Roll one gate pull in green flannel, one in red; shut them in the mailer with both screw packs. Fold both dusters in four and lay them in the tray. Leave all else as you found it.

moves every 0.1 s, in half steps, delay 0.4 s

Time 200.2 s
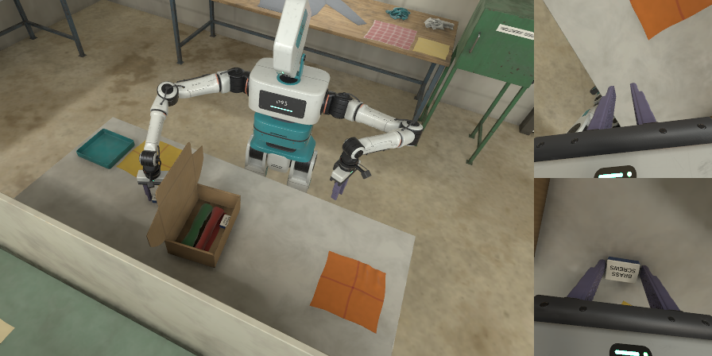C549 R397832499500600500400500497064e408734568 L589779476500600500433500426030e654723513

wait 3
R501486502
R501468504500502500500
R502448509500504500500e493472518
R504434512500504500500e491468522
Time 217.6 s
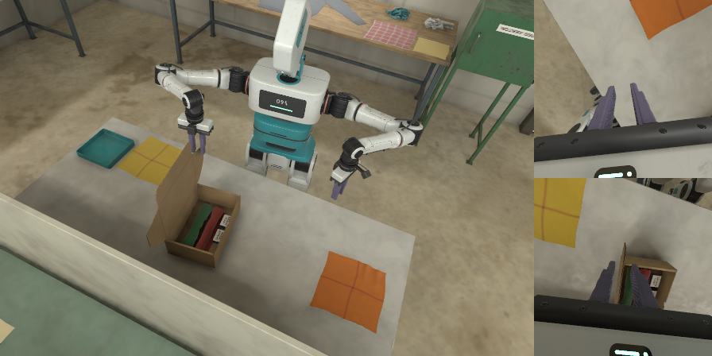C549 R445767516500600500596500472030e406718577 L589779476500600500433500426030e654722513

hold
hold
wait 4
R503500500500504500500
R504500499500512500500
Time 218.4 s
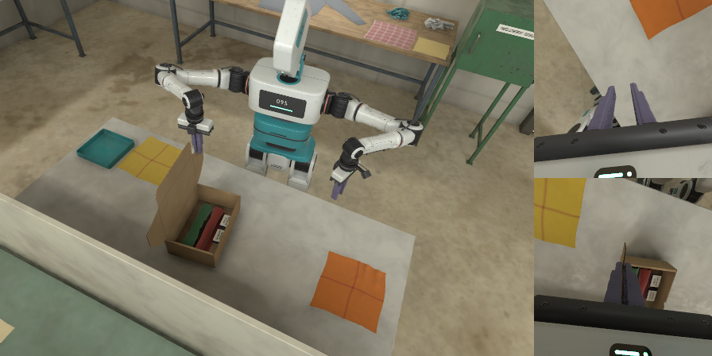C549 R445767516500600500596500472005e406718577 L589779476500600500433500426030e654722513

R508500497500520500500
R509500496500528500500
R511500494500530500500
R511500494500530500500
R512500493500532500500
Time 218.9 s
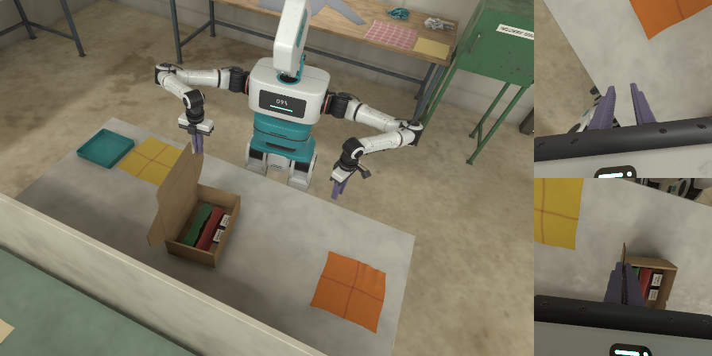C549 R446767515500600500594500466005e406718577 L589779476500600500433500426030e654722513

R513500490500532500500
R512500489499532498500
R512498489499532498500
R510498487500532500500
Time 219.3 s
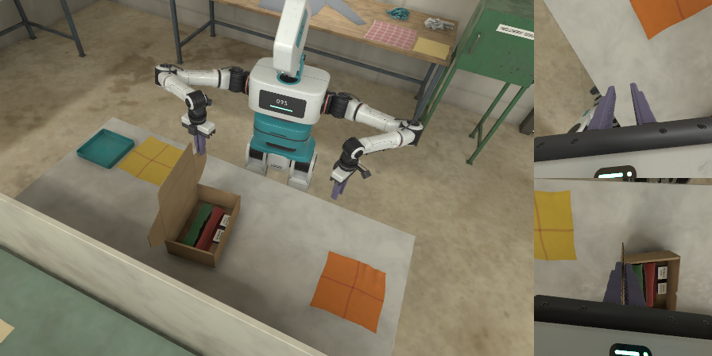C549 R448767514500600500582501443006e407717574 L589779476500600500433500426030e654722513

R512498486500532500500e506488491
R511500484497534500500
R509500486497534500500
R508500487500532500500
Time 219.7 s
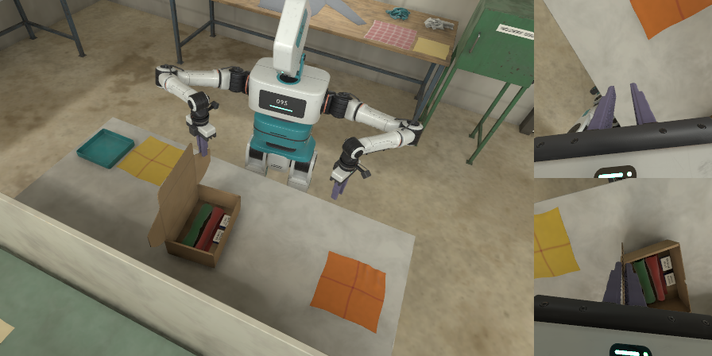C549 R451767513500600500569500427007e408717572 L589779476500600500433500426030e654722513

R506500485500532500500
R506500485499532498500
R505500484499532498500
R505500484500532500500
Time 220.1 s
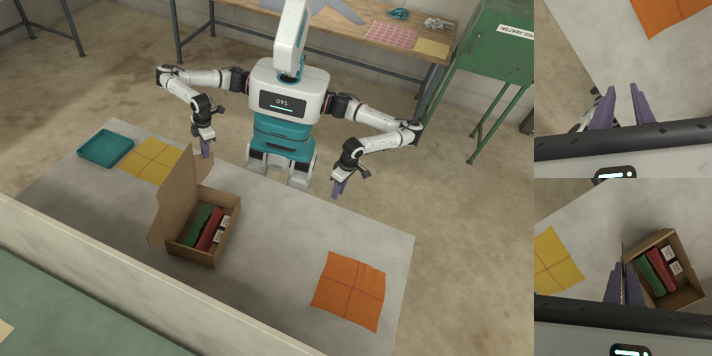C549 R453767510500600500546501411006e410714569 L589779476500600500433500426030e654722513

R504500485498532501500
R502500483498532501500
R502500483500532500500
R500500483500532500500
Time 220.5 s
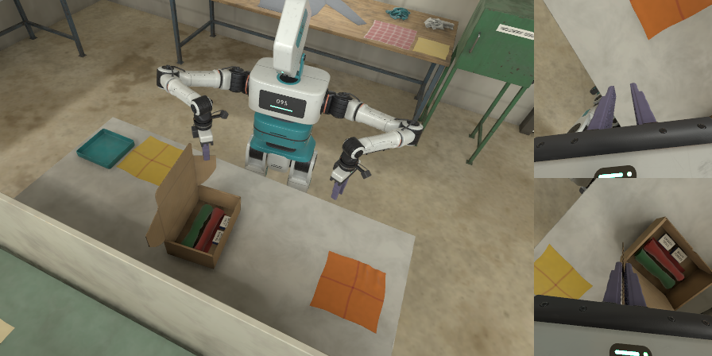C549 R454767507500600500526500404006e411714567 L589779476500600500433500426030e654722513

R500500483498532501500e507490492
R498500484498532501500e505490496
R498500484499532498500
R498500484500532500500
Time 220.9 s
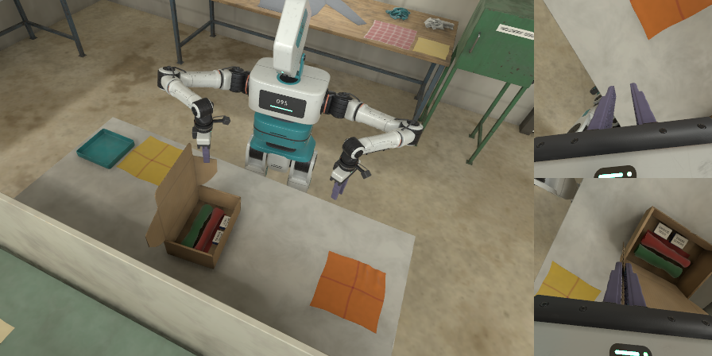C549 R455767503500600501499501400006e413713563 L589779476500600500433500426030e654722513

R495500484500532500500
R495500484498532501500
R494502485498532501500
R494502485498532501500
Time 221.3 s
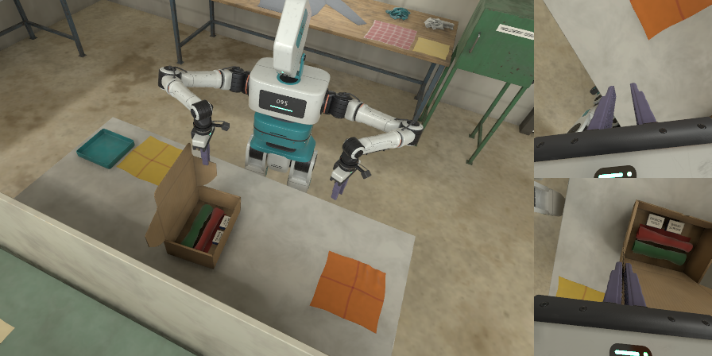C549 R455767500500600500478500403006e414712562 L589779476500600500433500426030e654723513

R492502486500532500500
R492502486500530500500
R492502489500528500500
R492500489498524501500
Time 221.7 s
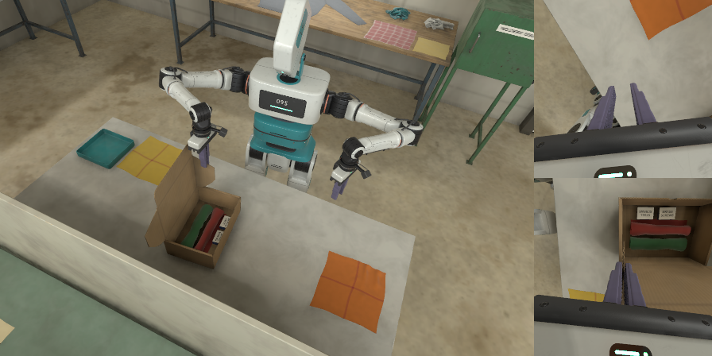C549 R454767497500600500455500411005e415711560 L589779476500600500433500426030e654722513

R493500490498522501500
hold
R498500497500504500500
hold
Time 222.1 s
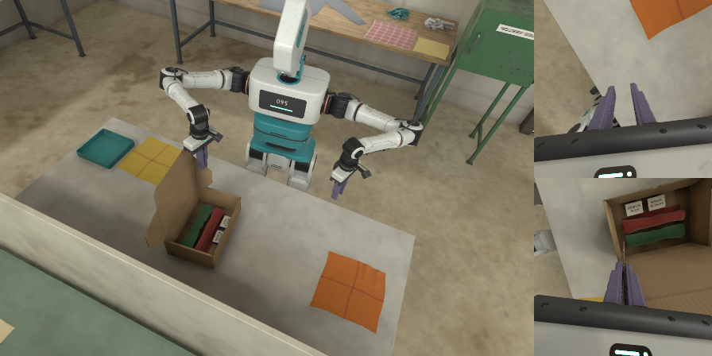C549 R452767494500600500436500423005e416711559 L589779476500600500433500426030e654722513

hold
R502500499500500500540
R502500499500500500540
R500500500500500500540
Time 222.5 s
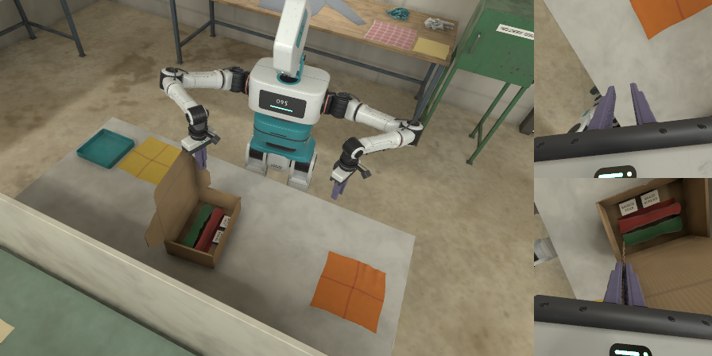C549 R451767493500600500430500428005e416711558 L589779476500600500433500426030e654722513

R499500498498500501540
R500500500498500501524
R500500500
hold
hold
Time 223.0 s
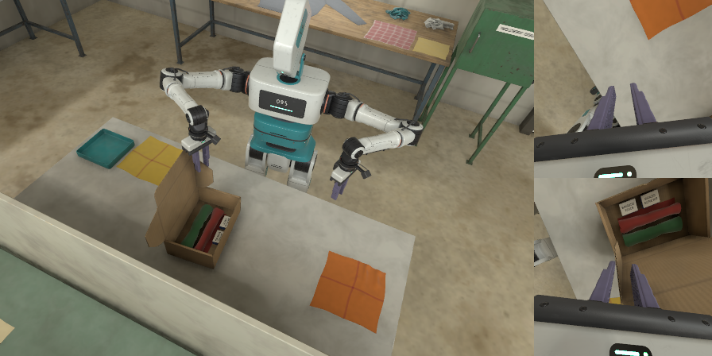C549 R451767493500600501430500428041e416711558 L589779476500600500433500426030e654722513

hold
hold
R500500500499500498523
hold
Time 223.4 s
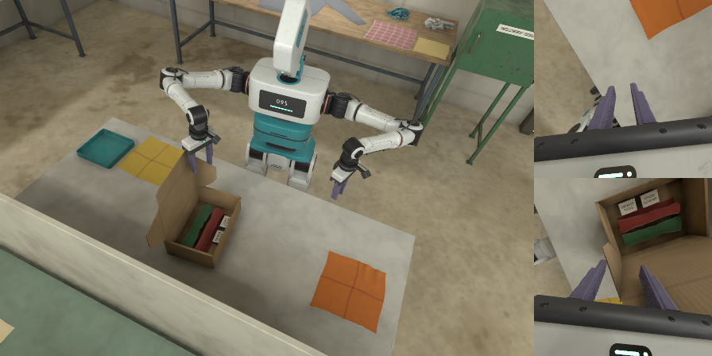C549 R451767493499600500430499428065e416711559 L589779476500600500433500426030e654722513

hold
hold
hold
hold
R500500497500500500460
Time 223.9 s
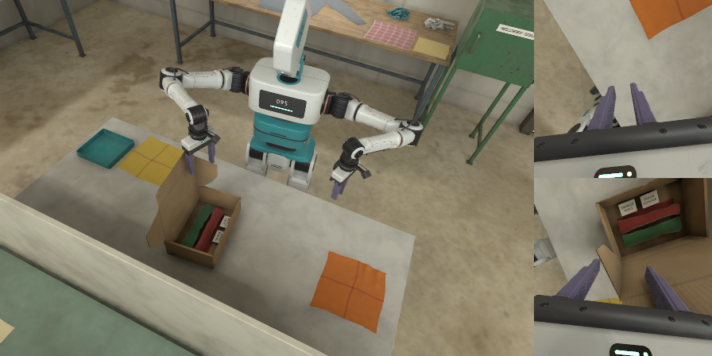C549 R451767493500600499430500428088e416711559 L589779476500600500433500426030e654722513

R500500497500500500460
R500500500500500500460
hold
R500500500500500500460
R499500498500500500460
R499500498500500500460
R500500500500500500460
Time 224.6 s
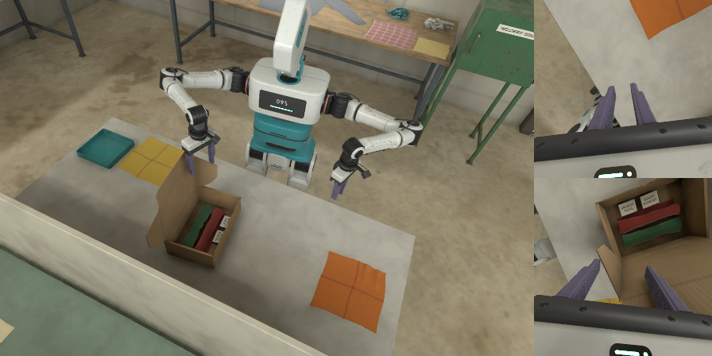C549 R451767493500600500430500428068e416711559 L589779476500600500433500426030e654722513

R500502500500500500480
hold
hold
hold
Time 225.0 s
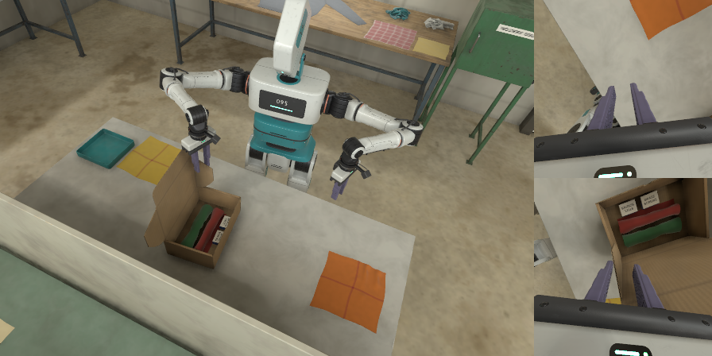C549 R451767493500600500430500428017e416711559 L589779476500600500433500426030e654722513

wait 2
R496500495501510502500
R494498492501520502500e504490499
R492498489500524500500
R489498488497526500500
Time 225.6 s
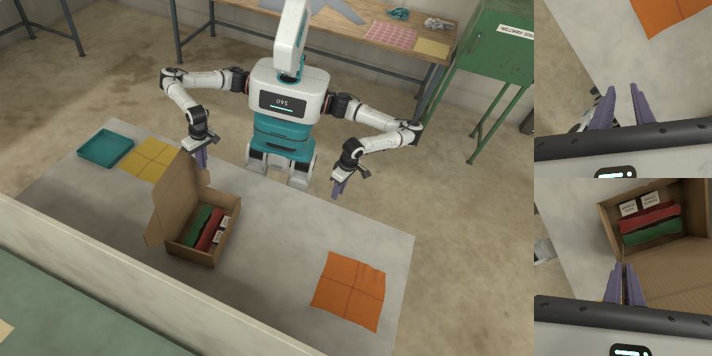C549 R452767493500600500431500428006e416711559 L589779476500600500433500426030e654722513

R489500488498530501500
R488500487500532500500
R488500487500532500497
R487500490500532500500
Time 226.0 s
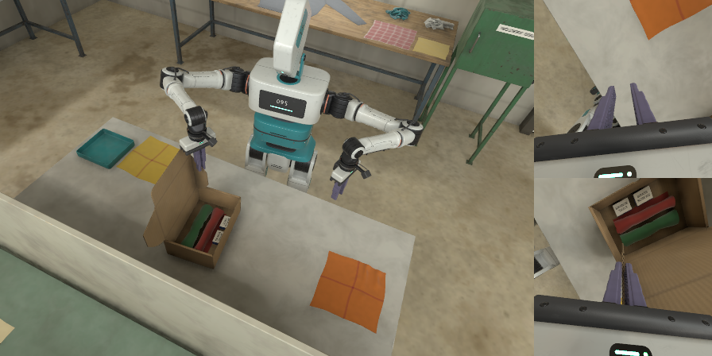C549 R450767492500600500421500439007e417710558 L589779476500600500433500426030e654723513

R487500492498530501500
R487500492498528501500
R488498494498526501505
R490498493498522501500
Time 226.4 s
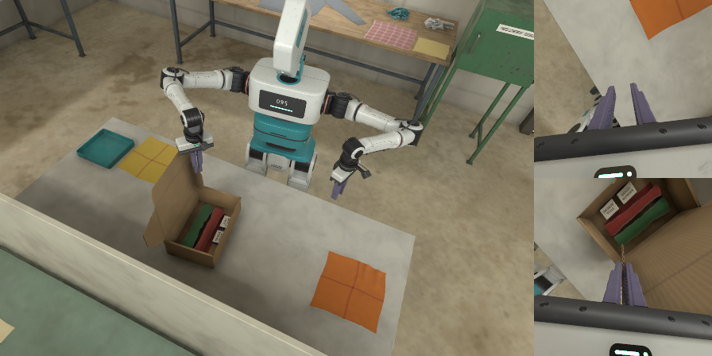C549 R447767489500600500409500459007e417710557 L589779476500600500433500426030e654722513

R492498493498516501500
R496498495498512501500
hold
hold
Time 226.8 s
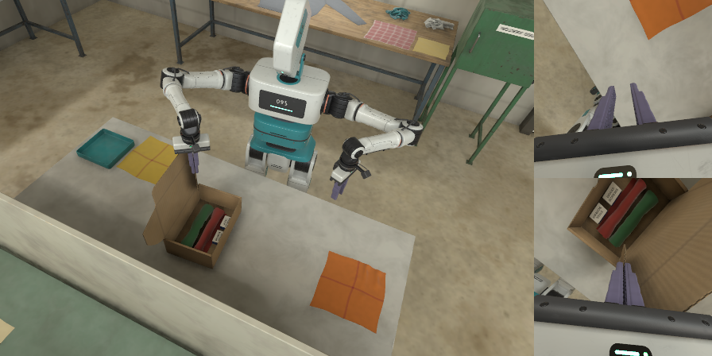C549 R444767488500600501402500481002e417710557 L589779476500600500433500426030e654723513

hold
hold
hold
hold
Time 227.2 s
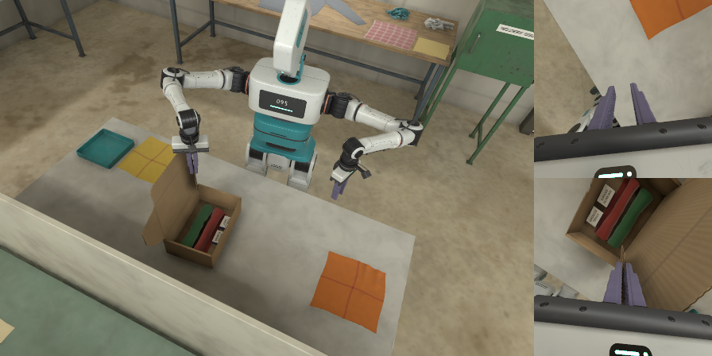C549 R444767487500600500401500486006e418710557 L589779476500600500433500426030e654722513

hold
R502500499500488500500
R506500498500474500500
R510500500500468500500
R514500505500466500500
R515502506500466500500
R515502506500466500500e500496503
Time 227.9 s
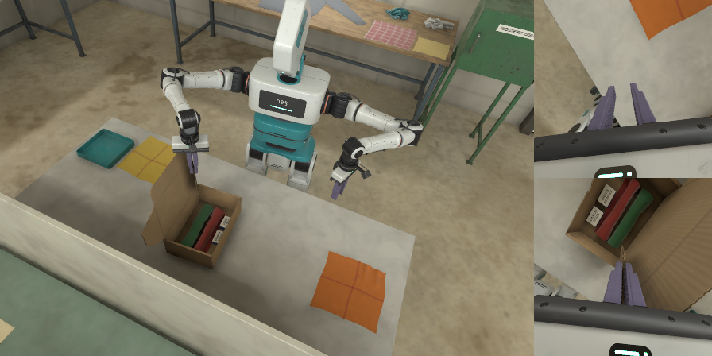C549 R444767487500600500402500479005e418710557 L589779476500600500433500426030e654723513

R515500506500464500500
R513498508500466500500
R509500506500478500500
hold
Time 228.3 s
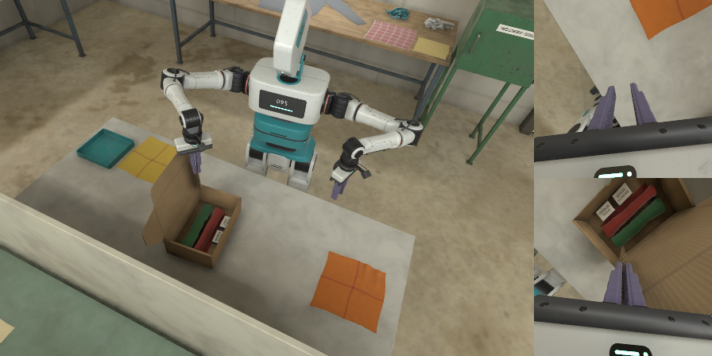C549 R448767488500600500411500455005e418710557 L589779476500600500433500426030e654722513

hold
hold
R504500505500488500524
R509500508500474500500
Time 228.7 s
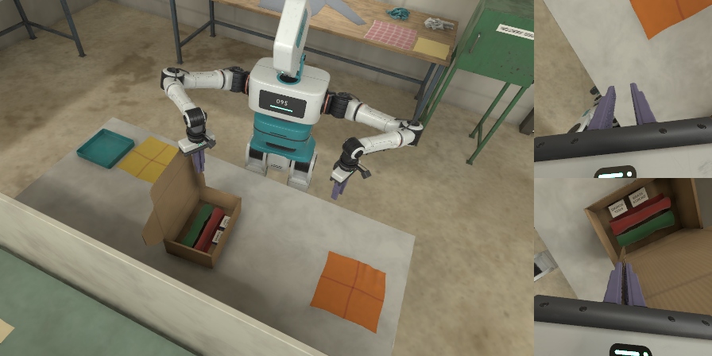C549 R450767490499600500421499438005e417710557 L589779476500600500433500426030e654722513

R510498510500468500500
R510496510500468500500
R508490511500470500500
R508484511500472500500
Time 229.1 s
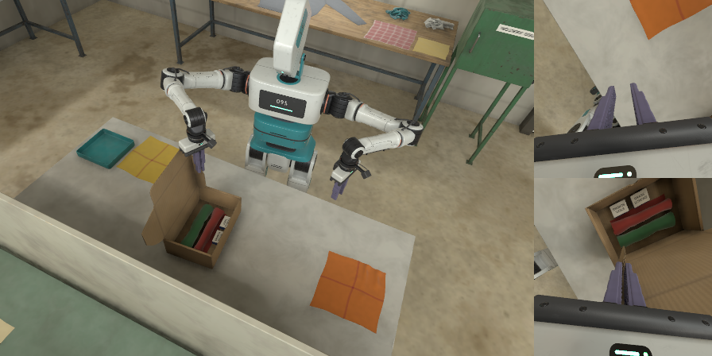C549 R450767490500600500424500435005e417710557 L589779476500600500433500426030e654722513

R507474510500476500500
R506466508502480499500
R504460505502488499500
R501458502500494500500
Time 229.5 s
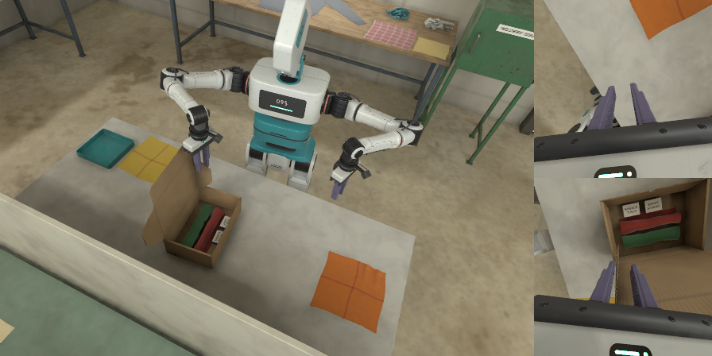C549 R453765493500600500443499418030e417710558 L589779476500600500433500426030e654722513

R501464502
R501474502
R500486500
hold
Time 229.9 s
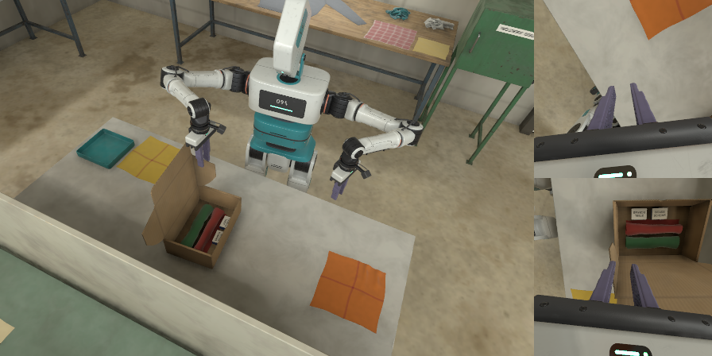C549 R453759494500600500454500411030e417708558 L589779476500600500433500426030e654722513

hold
R513502498500498500510
R531506494500496500500e512492489
R550512493501494502500
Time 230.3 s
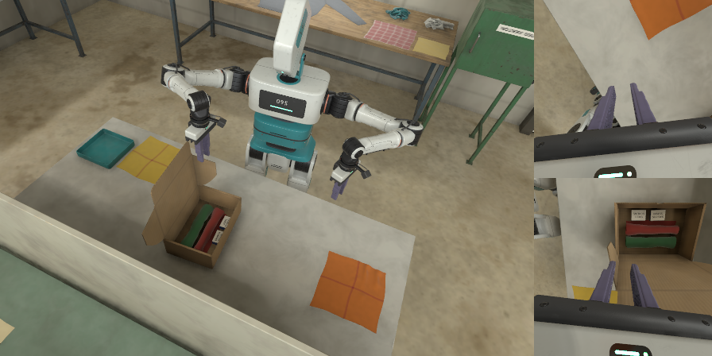C549 R454753494500600500455500411030e418706558 L589779476500600500433500426030e654722513

R566516491500492500500
R570522490500490500500
R567526489500490500500
R558530491499490498500
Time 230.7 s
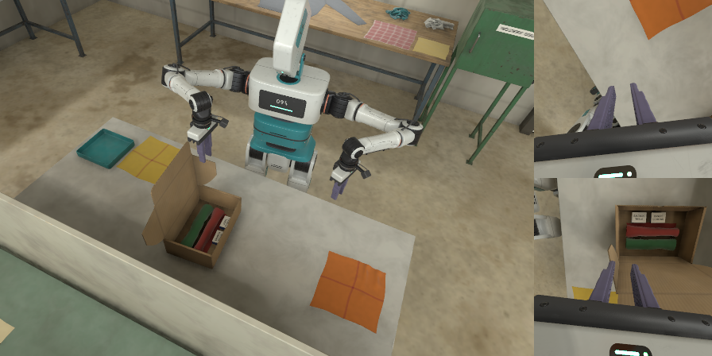C549 R458754493500600500456500410040e421704555 L589779476500600500433500426030e654722513

R545534493499490498500
R526536498500492500500
R514540499500494500500
R507546500
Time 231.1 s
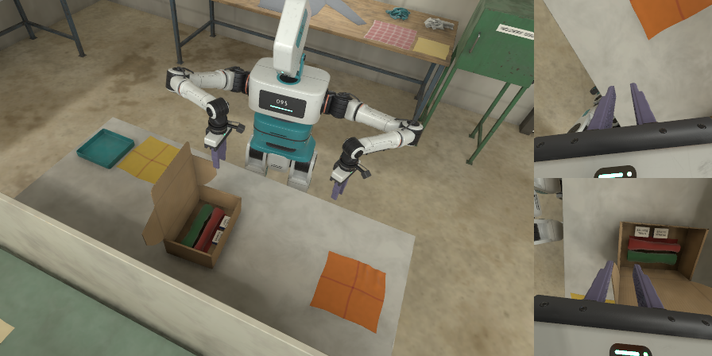C549 R471758492499600500462500407040e426705549 L589779476500600500433500426030e654722513

R504550502
R501558502e493522498
R503562500e495522496
R503568500e495526496
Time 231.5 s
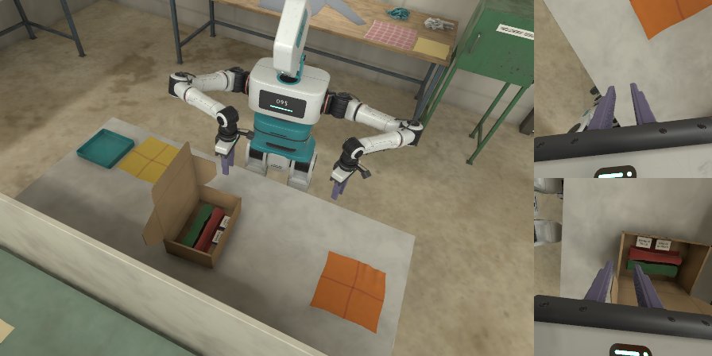C549 R478766491499600500468500405040e428708545 L589779476500600500433500426030e654722513

R503572500e495528496
R500572500
R501568502
R501554502
